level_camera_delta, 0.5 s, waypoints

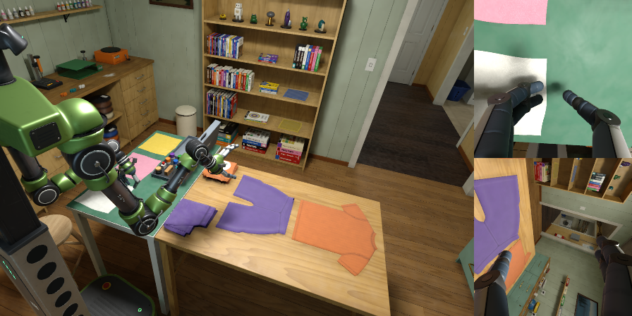R 32 774 1045, 68 31 66, -3 -89 46, 126, tips 0 -75 146, 12 74 147, -12 74 147. L -510 1031 1138, 0 100 1, 94 0 -34, 29, tips 0 24 145, 12 -23 147, -12 -23 146. Base. Camera 1895, 3 58 81, 100 -6 0

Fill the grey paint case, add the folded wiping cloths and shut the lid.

R500500501 L444531456499502500499t500500500i500499500m500500500 B500500500
